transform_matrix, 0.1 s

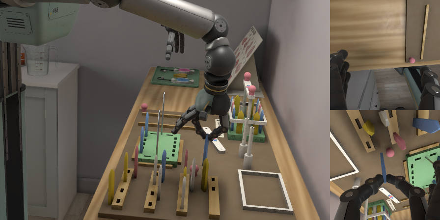R 658 -196 146, -9 26 -96, -99 4 10, 1, tips 0 -11 144, 23 88 139, 0 8 146, -23 89 140. L 406 425 228, 0 0 -100, 0 -100 0, 126, tips 0 76 145, 23 -74 147, 0 -74 147, -23 -74 147. Base. Camera 817 -1439 631, -21 92 -32, 97 24 7
right matrix: -0.062 -0.994 -0.089 0.658 -0.964 0.037 0.262 -0.196 -0.257 0.102 -0.961 0.146; gripper: 0.001; thumb: 0.000 -0.011 0.144; index: 0.023 0.088 0.139; middle: 0.000 0.008 0.146; ring: -0.023 0.089 0.140
left matrix: 1.000 0.000 0.004 0.406 0.000 -1.000 0.005 0.425 0.004 -0.005 -1.000 0.228; gripper: 0.126; thumb: 0.000 0.076 0.145; index: 0.023 -0.074 0.147; middle: 0.000 -0.074 0.147; ring: -0.023 -0.074 0.147
base: 0.000 0.000 0.000

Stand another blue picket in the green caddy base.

right matrix: -0.020 -0.995 -0.101 0.645 -0.966 -0.006 0.257 -0.146 -0.256 0.103 -0.961 0.145; gripper: 0.000; thumb: 0.000 0.002 0.138; index: 0.023 0.081 0.144; middle: 0.000 -0.012 0.136; ring: -0.023 0.083 0.143
left matrix: 1.000 0.000 0.003 0.407 0.000 -1.000 0.005 0.426 0.003 -0.005 -1.000 0.228
